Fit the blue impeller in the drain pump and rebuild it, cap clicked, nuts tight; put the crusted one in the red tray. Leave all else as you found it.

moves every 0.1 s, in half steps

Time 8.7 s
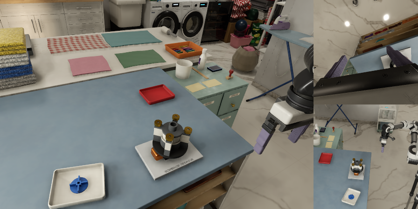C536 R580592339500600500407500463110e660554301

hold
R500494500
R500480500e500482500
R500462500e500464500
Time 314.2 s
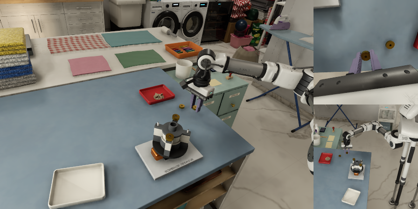C536 R549631427500600500431500572023e635577398

R473392470500406500500
R462400454500406500500
R451412443498406501500e465438508
R441430431498406501500e453442509
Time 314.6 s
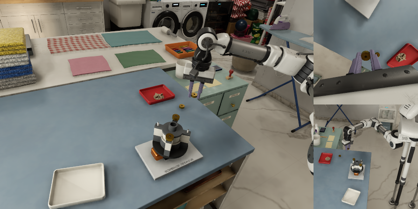C536 R542610418500600500401500514023e630566400

R433446423500408500500e444464514
R429464416500408500500e436478516
R426476413498406501500e430464511
R423488409498406501500e426472510
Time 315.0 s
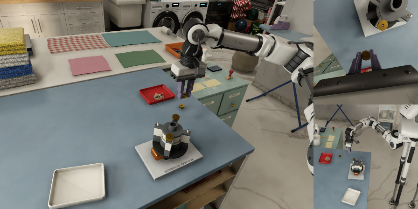C536 R528602401500600500413500450023e618558402

R423494409498406501500
R423498411500406500500
R429500416500408500500
R440500427499408502500
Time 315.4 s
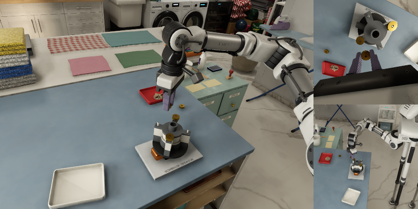C536 R513601383500600500462501407023e600558405

R456500446498412501500
R475500472500442500500
hold
hold
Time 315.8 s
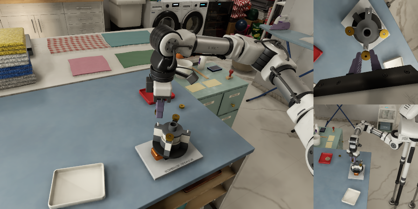C536 R507601376500600500504500400023e591560405

hold
R502520499
R502540499
R502546499
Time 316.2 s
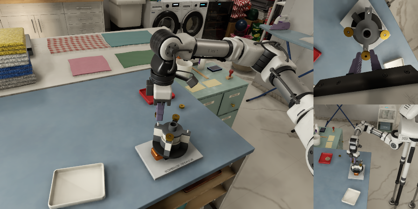C536 R507605376500600500503500400023e592562405

R502536499
R500528500
R500524500498508501500
R500514500500544500500
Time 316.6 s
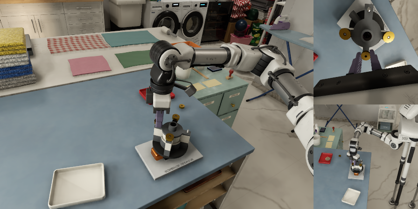C536 R507611376500600500501500400023e592565406

R500506500500582500500
R499504498500606500500
R500504500500612500500
R500504500500614500500
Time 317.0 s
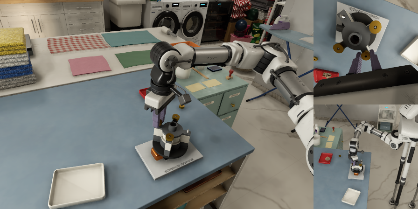C536 R507612376500600500440500420023e593562405

R498504501502612499500
R498504501502612499500
R498504501500614500500
R499504502500614500500
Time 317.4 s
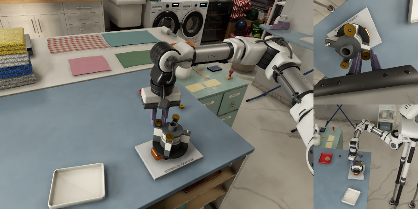C536 R507612376499600500401499486023e594557404

R499504502502612499500
R499504502499612498500
R501504502499614498500
R501504502502614499500
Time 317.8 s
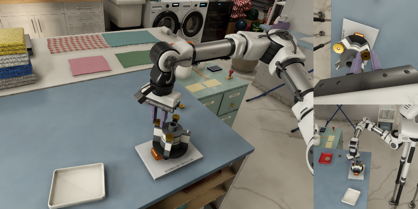C536 R507612376500600500420500560023e594551403

R501504502501612498500
R501504502501612498500e499486496
R501504504501614498500e498502501
R501504504499614498500
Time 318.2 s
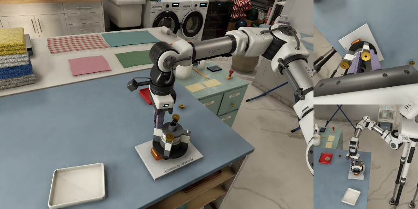C536 R507612376500600500486500599023e594548402

R501504502500612500500e501506502
R502504501501612498500e501504502
R502504501499614498500
R502504501499614498500e500502500
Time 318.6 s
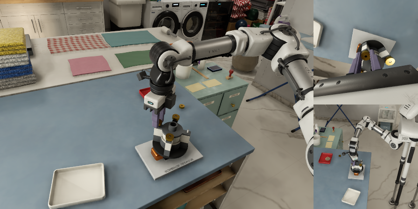C536 R507612376500600500560500580023e594547401

R502504501501612498500e501504502
R502504501499612498500e500500500
R502504501499614498500e501506502
R502504499501614498500
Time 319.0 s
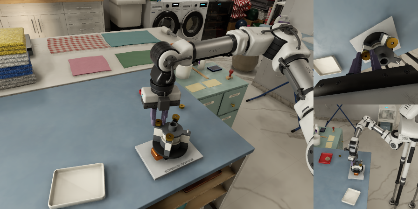C536 R507612376500600500599500514023e594548402

R502504499499612498500e499494498
R502504499499612498500e499506502
R502504499499606498500
R500504500499570498500
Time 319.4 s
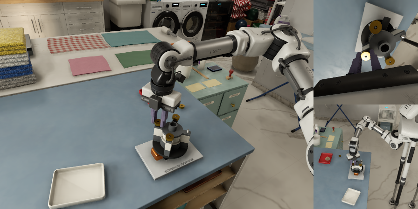C536 R507612376499600500581500441023e595547402

R500504500499530498500
hold
hold
R500502500e499508502
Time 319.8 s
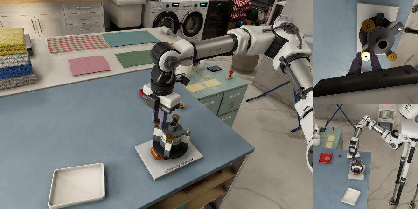C536 R507612376499600500573500431023e595546401

R500500500499500498510
hold
R498500499
hold
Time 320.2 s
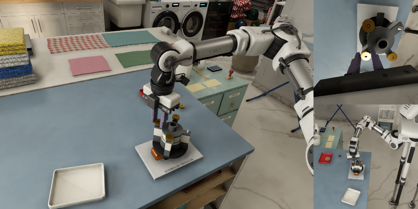C536 R507612376500600500573500431033e594547401

R500500500500492500500
R500500500500452500500
R500500500500410500500
R500500500500386500500
